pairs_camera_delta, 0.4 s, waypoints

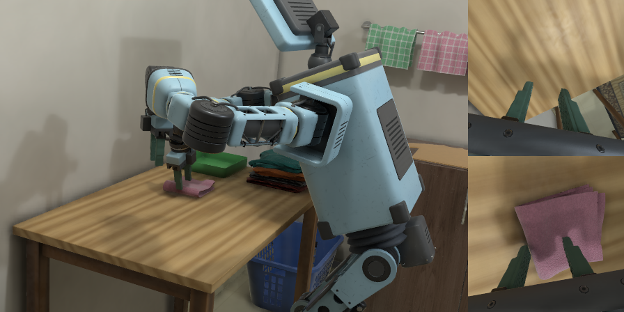R -162 82 2027, 4 87 49, 41 -46 79, 49. L -203 6 1647, -9 96 26, 36 27 -89, 39. Base. Camera 1461, 8 -96 -26

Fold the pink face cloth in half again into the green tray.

R: position x=-1 y=+22 z=+5 rotation rx=+0.0 ry=-0.1 rz=+0.0 | L: position x=+0 y=+0 z=+1 rotation rx=-0.3 ry=+0.1 rz=+0.1 | base forward=+0 left=+0 turn_left=+0.0
